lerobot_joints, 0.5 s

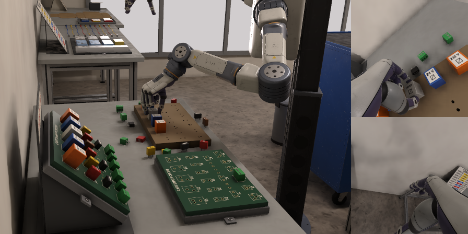R joints 114 27 -97 92 -102 78 -112, 614 -64 327, 0 0 -100, 100 0 0, 96, tips 15 -12 123, 21 106 124, 4 106 125, -13 107 122, -28 104 102. L joints -12 62 5 124 32 -75 55, 447 426 52, 0 0 -100, -90 -43 0, 16, tips 15 -24 124, 15 -66 126, 7 -44 70, -10 -40 62, -21 -40 56. Torso joints 727. Base. Camera 149 1815 554, 14 -93 -35, -99 -17 4
{"right_j1.pos": 113.9, "right_j2.pos": 26.7, "right_j3.pos": -97.1, "right_j4.pos": 92.3, "right_j5.pos": -102.5, "right_j6.pos": 77.8, "right_j7.pos": -112.3, "right_grip.pos": 100, "right_thumb_x.pos": 14.9, "right_thumb_y.pos": -12.0, "right_thumb_z.pos": 123.1, "right_index_x.pos": 21.1, "right_index_y.pos": 105.6, "right_index_z.pos": 124.2, "right_middle_x.pos": 3.9, "right_middle_y.pos": 106.3, "right_middle_z.pos": 125.3, "right_ring_x.pos": -12.5, "right_ring_y.pos": 106.7, "right_ring_z.pos": 121.6, "right_little_x.pos": -28.1, "right_little_y.pos": 104.4, "right_little_z.pos": 102.2, "left_j1.pos": -12.5, "left_j2.pos": 61.7, "left_j3.pos": 4.7, "left_j4.pos": 123.7, "left_j5.pos": 32.2, "left_j6.pos": -75.4, "left_j7.pos": 54.6, "left_grip.pos": 16, "left_thumb_x.pos": 15.2, "left_thumb_y.pos": -24.5, "left_thumb_z.pos": 124.4, "left_index_x.pos": 15.3, "left_index_y.pos": -66.2, "left_index_z.pos": 125.6, "left_middle_x.pos": 6.8, "left_middle_y.pos": -44.0, "left_middle_z.pos": 69.8, "left_ring_x.pos": -10.0, "left_ring_y.pos": -40.2, "left_ring_z.pos": 61.8, "left_little_x.pos": -21.0, "left_little_y.pos": -40.2, "left_little_z.pos": 55.8, "t1.pos": 726.9, "forward.pos": 0.0, "left.pos": 0.0, "turn_left.pos": 0.0}

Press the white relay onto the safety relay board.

{"right_j1.pos": 113.9, "right_j2.pos": 26.7, "right_j3.pos": -97.0, "right_j4.pos": 92.4, "right_j5.pos": -102.5, "right_j6.pos": 77.8, "right_j7.pos": -112.2, "right_grip.pos": 100, "right_thumb_x.pos": 14.9, "right_thumb_y.pos": -12.0, "right_thumb_z.pos": 123.1, "right_index_x.pos": 21.1, "right_index_y.pos": 105.6, "right_index_z.pos": 124.2, "right_middle_x.pos": 3.9, "right_middle_y.pos": 106.3, "right_middle_z.pos": 125.3, "right_ring_x.pos": -12.6, "right_ring_y.pos": 106.7, "right_ring_z.pos": 121.6, "right_little_x.pos": -28.1, "right_little_y.pos": 104.3, "right_little_z.pos": 102.2, "left_j1.pos": -17.5, "left_j2.pos": 65.2, "left_j3.pos": 19.1, "left_j4.pos": 126.0, "left_j5.pos": 42.2, "left_j6.pos": -79.6, "left_j7.pos": 49.9, "left_grip.pos": 1, "left_thumb_x.pos": 16.7, "left_thumb_y.pos": -39.6, "left_thumb_z.pos": 120.8, "left_index_x.pos": 17.6, "left_index_y.pos": -51.4, "left_index_z.pos": 121.6, "left_middle_x.pos": 6.8, "left_middle_y.pos": -44.1, "left_middle_z.pos": 65.4, "left_ring_x.pos": -9.9, "left_ring_y.pos": -41.1, "left_ring_z.pos": 57.6, "left_little_x.pos": -21.2, "left_little_y.pos": -40.5, "left_little_z.pos": 52.3, "t1.pos": 726.9, "forward.pos": 0.1, "left.pos": -0.1, "turn_left.pos": 0.0}
